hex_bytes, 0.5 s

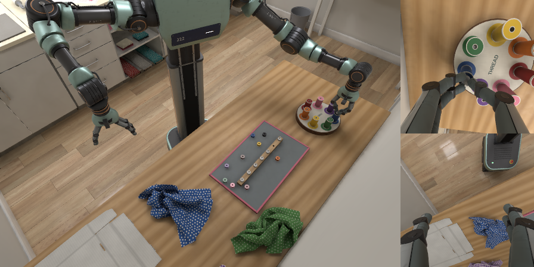R -359 785 594, 0 100 0, 93 0 36, 126, tips 0 -75 146, 12 74 147, -12 74 147. L 657 957 857, 1 100 0, -78 1 63, 3, tips 0 10 145, 12 -10 146, -12 -10 146. Base. Camera 1056, -3 80 61, 100 3 0

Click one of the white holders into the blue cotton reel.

7F480B8008008008000008008008008008008008008008007EF7EF74B800800800CEA8008937FE8007637FB8007677F5800800800
